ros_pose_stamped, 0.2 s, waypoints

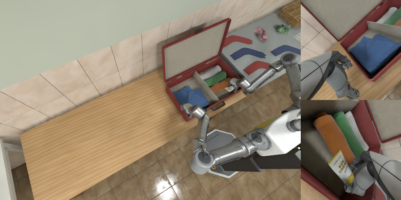R 517 -233 82, -23 -41 -88, 97 0 -25, 39, tips 14 21 134, 25 77 136, 7 75 136, -11 70 132. L 482 378 232, -20 3 -98, -97 14 21, 74, tips 11 -6 134, 24 -96 135, 7 -96 135, -11 -96 131. Base. Camera 268 860 1459, 35 -20 -92, -49 -87 1
right_pose: {position: {x: 0.5170, y: -0.2332, z: 0.0824}, orientation: {x: 0.668, y: 0.704, z: -0.234, w: 0.057}}
right_gripper: {position: 0.0389}
right_thumb: {thumb_x: 0.0138, thumb_y: 0.0210, thumb_z: 0.1337}
right_index: {index_x: 0.0249, index_y: 0.0773, index_z: 0.1355}
right_middle: {middle_x: 0.0066, middle_y: 0.0749, middle_z: 0.1359}
right_ring: {ring_x: -0.0109, ring_y: 0.0705, ring_z: 0.1317}
left_pose: {position: {x: 0.4823, y: 0.3776, z: 0.2316}, orientation: {x: 0.652, y: -0.751, z: -0.077, w: 0.069}}
left_gripper: {position: 0.0738}
left_thumb: {thumb_x: 0.0113, thumb_y: -0.0061, thumb_z: 0.1338}
left_index: {index_x: 0.0244, index_y: -0.0961, index_z: 0.1351}
left_middle: {middle_x: 0.0065, middle_y: -0.0961, middle_z: 0.1349}
left_ring: {ring_x: -0.0114, ring_y: -0.0962, ring_z: 0.1312}
base: {forward: 0.0000, left: 0.0000, turn_left: 0.000}

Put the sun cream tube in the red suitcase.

right_pose: {position: {x: 0.5163, y: -0.2331, z: 0.0616}, orientation: {x: 0.667, y: 0.704, z: -0.237, w: 0.055}}
right_gripper: {position: 0.0238}
right_thumb: {thumb_x: 0.0138, thumb_y: 0.0310, thumb_z: 0.1327}
right_index: {index_x: 0.0242, index_y: 0.0699, index_z: 0.1346}
right_middle: {middle_x: 0.0066, middle_y: 0.0728, middle_z: 0.1351}
left_pose: {position: {x: 0.4823, y: 0.3778, z: 0.2314}, orientation: {x: 0.652, y: -0.751, z: -0.078, w: 0.069}}
left_gripper: {position: 0.0736}
left_thumb: {thumb_x: 0.0110, thumb_y: -0.0057, thumb_z: 0.1336}
left_index: {index_x: 0.0246, index_y: -0.0962, index_z: 0.1347}
left_middle: {middle_x: 0.0072, middle_y: -0.0960, middle_z: 0.1350}
left_ring: {ring_x: -0.0113, ring_y: -0.0967, ring_z: 0.1317}
base: {forward: 0.0000, left: -0.0001, turn_left: 0.000}
